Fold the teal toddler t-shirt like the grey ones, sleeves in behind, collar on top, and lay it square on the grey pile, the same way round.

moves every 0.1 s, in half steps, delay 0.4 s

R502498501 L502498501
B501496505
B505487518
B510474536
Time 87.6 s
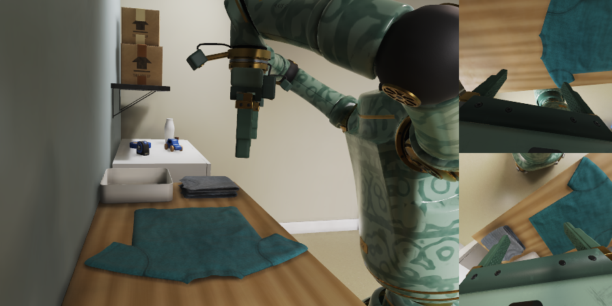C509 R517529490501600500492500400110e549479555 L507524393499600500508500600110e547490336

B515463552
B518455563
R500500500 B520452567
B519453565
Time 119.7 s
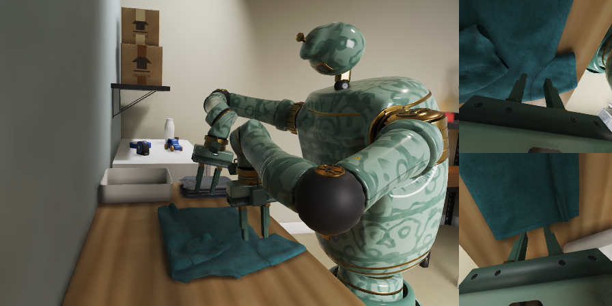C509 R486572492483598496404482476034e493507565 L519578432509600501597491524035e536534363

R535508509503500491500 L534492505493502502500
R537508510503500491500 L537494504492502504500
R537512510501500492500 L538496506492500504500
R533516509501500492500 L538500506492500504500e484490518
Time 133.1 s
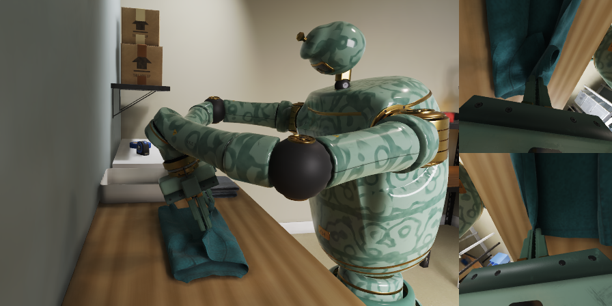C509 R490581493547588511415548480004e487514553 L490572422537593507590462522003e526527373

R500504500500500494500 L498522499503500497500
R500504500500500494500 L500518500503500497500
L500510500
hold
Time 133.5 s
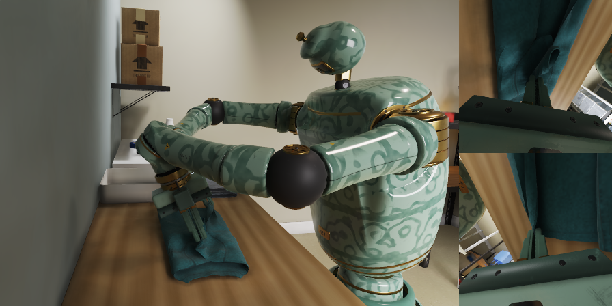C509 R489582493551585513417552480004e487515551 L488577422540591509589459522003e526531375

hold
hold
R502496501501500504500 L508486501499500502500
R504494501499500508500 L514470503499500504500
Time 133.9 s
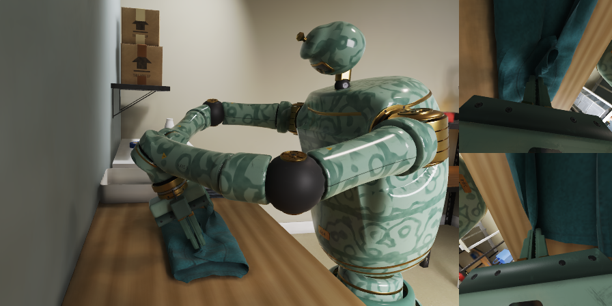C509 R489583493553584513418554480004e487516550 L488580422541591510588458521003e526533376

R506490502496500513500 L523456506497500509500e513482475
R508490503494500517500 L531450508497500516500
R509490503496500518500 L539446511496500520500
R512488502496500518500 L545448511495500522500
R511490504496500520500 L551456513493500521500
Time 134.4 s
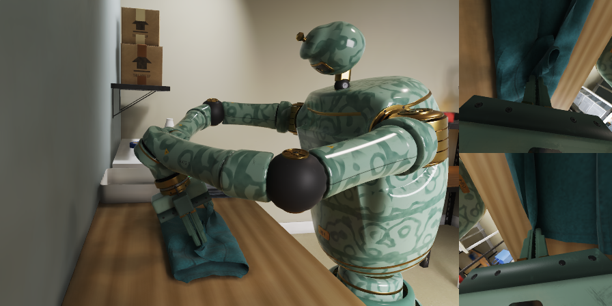C509 R489582493549586512416551480004e487515552 L489576422539592509589460522003e527530373

R511492504493500521500 L552464515495500522500
R513494504495500522500 L554472516494500523500
R516496503495500522500 L556482515494500523500
R516498503496500520500 L554492514495500522500e516496484
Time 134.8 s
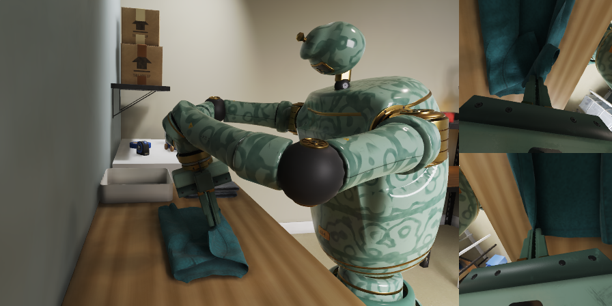C509 R491580493538592509410539478004e489513557 L498566424525597506594475523003e531524365

R513500504494500517500 L551500513495500522500e512502489
R511502504495500515500 L540508511494500517500e506504494
R511502504496500511500 L527512507496498511500
R506502502499500504500 L511512504499500502500
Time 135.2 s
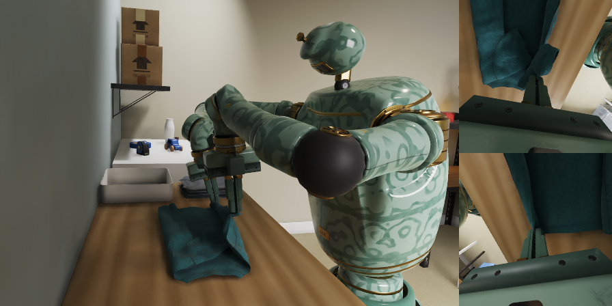C509 R494580494523597506406524477003e490512561 L509561427508600502597492523003e535521361

R502502501501500498500 L502510501501500496500
R498502499503500492500 L488506498503500492500
R496500499504500489500 L477504494504500489500
R494500498504500487500 L469502492503500486500
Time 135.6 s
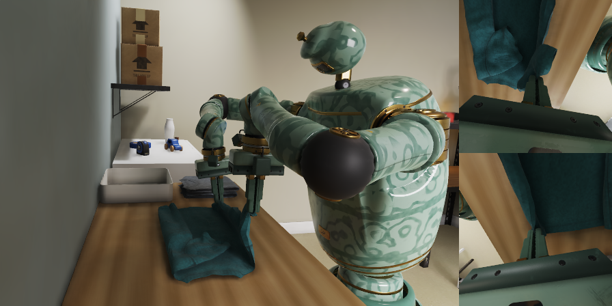C509 R496580495514599503404514476003e491512564 L516563429497600499597503524003e536523360

R492502497503500486500 L465504491503500486500
R492502497503500484500 L463508490504500487500
R492502497506500483500 L463512490505500485500
R491502497506498481500 L463518490504500482500
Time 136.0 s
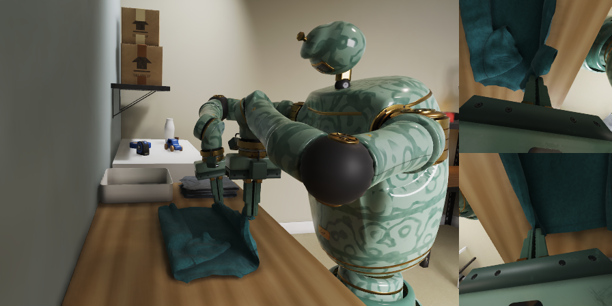C509 R496580494520598505405520477003e491512562 L513564428504600501597496524003e536524361

R491502497504498480500 L463522490504500482500
R492504499503500484500 L467526491506500483500
R496504499503500486500 L469528492506500483500e487526521
R496504499504500487500 L473532493503500484500
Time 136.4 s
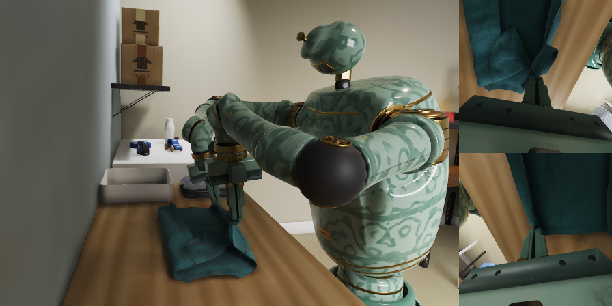C509 R494581494531595508408532478003e489513558 L505566426516599504596484524003e533526363

R494506498504500487500 L477532494503500486500
R496506499504500487500 L483530494504500489500
R498504499504500489500 L487526496503500491500
R498502499503500492500 L492520499502500494500
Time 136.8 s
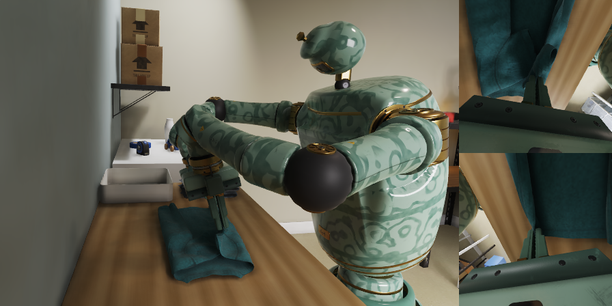C509 R492582494542590510413543478003e488515555 L498572424529596507593470523003e531530368

L496514499501500496500
R500500500501500498500 L498506499501500498500
R502500501
hold
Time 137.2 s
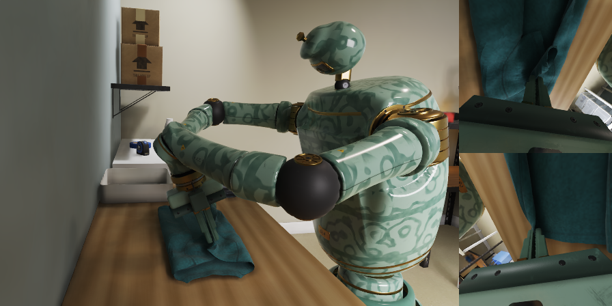C509 R491583493550586513417551480003e487516551 L494578423537593509590462522003e529533371

hold
hold
R500496500497500508512 L500498500499500504515
R500494500495500515527 L500498500497500508531
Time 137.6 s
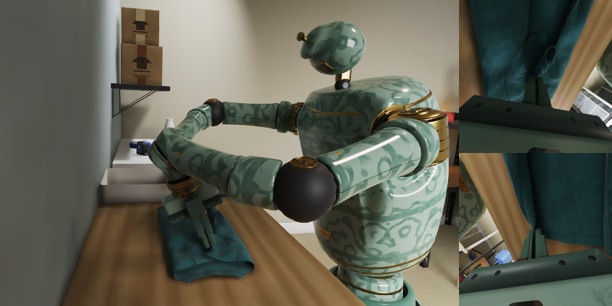C509 R491583493551585513417553480003e487516551 L493580423538592510590461522003e529534372

R498492499492500523500 L500496500495500515500
R498492499492500529508 L500494500494500523507
R498494499491500533500 L498498499492500529500
R500496500491500533500 L497502501491500533500
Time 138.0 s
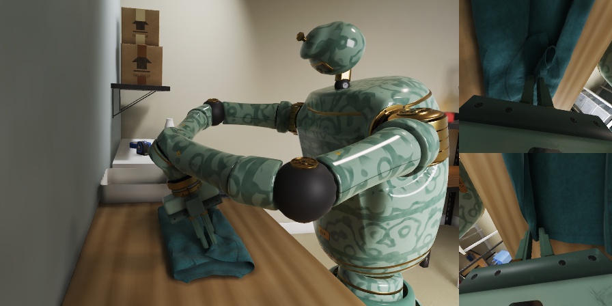C509 R491583493547588511415548479030e487515553 L493579423535593509591464522035e529534371

R497500501491500533500e509486524 L497506501491500533500
R498502499491500533500 L497508503491500533500
R498502499491500533500 L494506504492500531500e515526494
R494500498491502533500 L489500503493500527500
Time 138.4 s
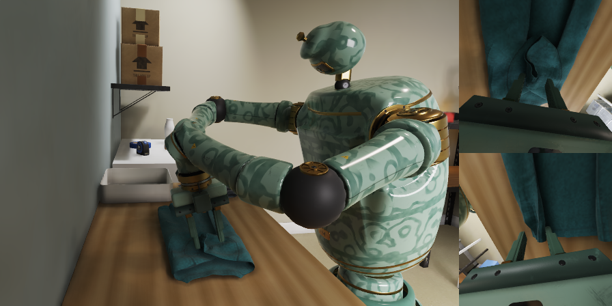C509 R490582493526596506407527477038e489513559 L493579423516599504596483523042e532536368

R491498497492502529500 L483498501495500522500
R489498496494500523500 L477500499497500516500
R486500497496500518500 L475500498497500509500
R484504497496500511500 L474500496
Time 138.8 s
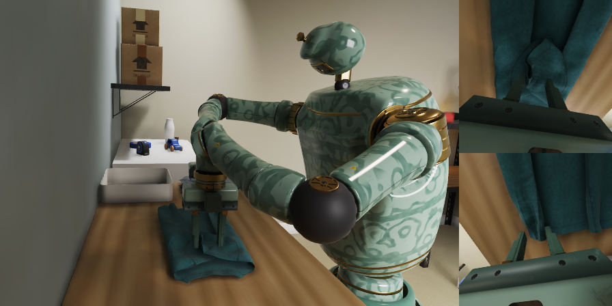C509 R489582493503600501403503476038e491511563 L491580424494600499597506524042e535540366

R482504496498500506500 L475498494
R480502496 L473500493
R479500493 L473500493
R479500493 L475500494
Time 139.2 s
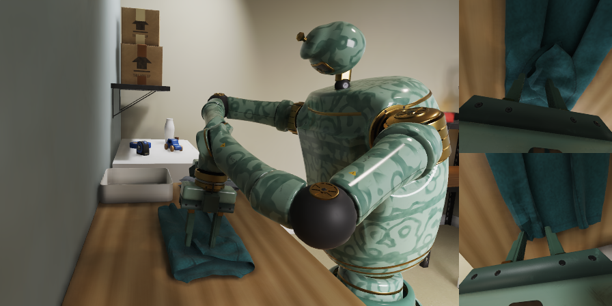C509 R486583492489599497403489477038e491511564 L486580424487599497596514524042e535542367

R481500494 L475498492
R480500496 L473498493
R480500496 L473498493
R480498496 L473498493
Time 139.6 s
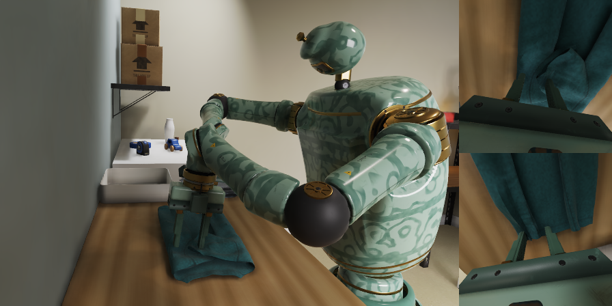C509 R482583491488599497404488477038e491511563 L480581422487599497596514524042e533542369

R481496494500500500500 L475496492501500498500e491504514
R481492494501500498500 L475492494501500496500
R482482496501500496500 L478484495502500494500
R486470497502500494500 L480474496503500492500
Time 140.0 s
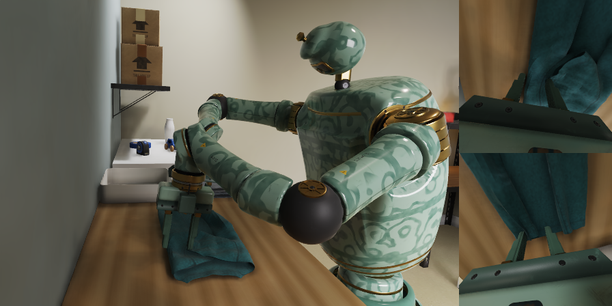C509 R477584490488599497404488477038e490511561 L474580421487599497596513524042e531542372

R496458499503500492500 L488460498503500492500
R502450501503500492500 L496450499503500492500
R509442503501500490500 L508442501503500491500
R515442505502500488500 L514442503504500489500
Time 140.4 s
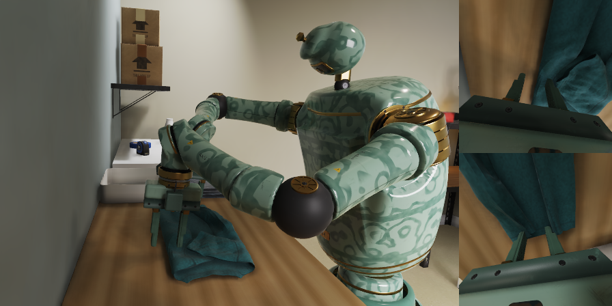C509 R474580489491600498403491477038e490509560 L469577420491600498597509524042e528540375

R511462504 L511462504501500492500
R506486500
R503498499503500499500 L502498501
hold
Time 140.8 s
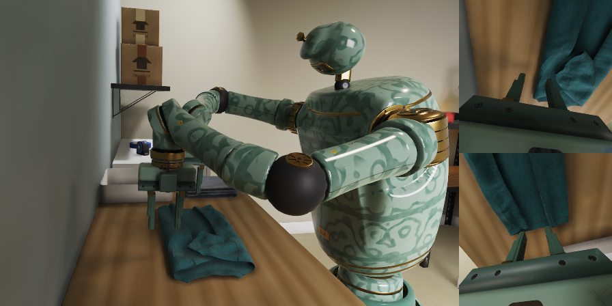C509 R475569490498600499403498477038e491504560 L470567420498600500597502524042e526530375

R502500501500500500500
hold
hold
R500498500
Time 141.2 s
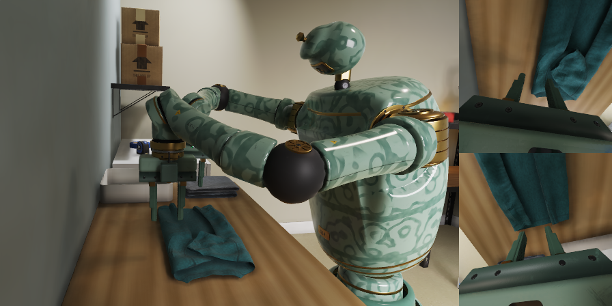C509 R475567489500600500403500476038e491502559 L471565420500600500597500524042e525528375

R501498496500498500500 B500500498
R501498490 B501500495
R503500484500496500500 B501500492
R503500480500496500500 B501500488
R504498474500494500500 B502500485
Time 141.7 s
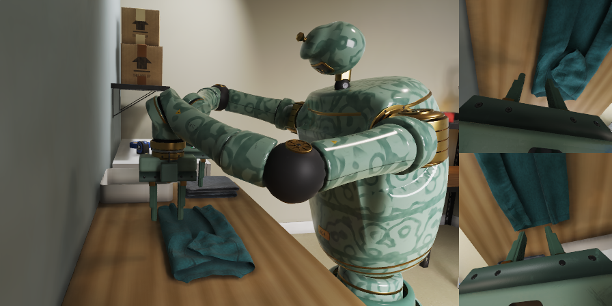C509 R475567489500600500403500476038e491503559 L471565420500600500597500524042e525528375

R504498470500492500500 B502500482
R503500465500492500500 B502501480
R504500463500492500500 B502501479
R507498460499492502500 B503500478
